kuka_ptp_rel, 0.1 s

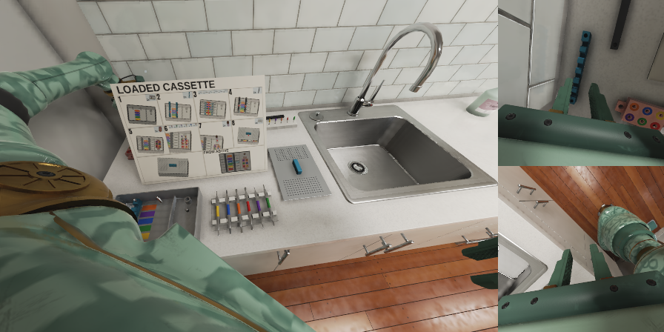R joints 99 58 -79 130 -123 123 110, 363 -230 169, 0 0 -100, -99 -17 0, 30. L joints 47 90 -50 60 127 -76 115, 393 725 73, 34 1 -94, -74 -61 -28, 28. Torso joints 342. Base. Head 34 50. Camera 129 43 464, 53 36 -77, 55 -83 0

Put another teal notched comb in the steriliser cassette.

L: PTP_REL {A1 0.11, A2 -1.80, A3 0.22, A4 -1.75, A5 -1.04, A6 0.27, A7 -0.59}
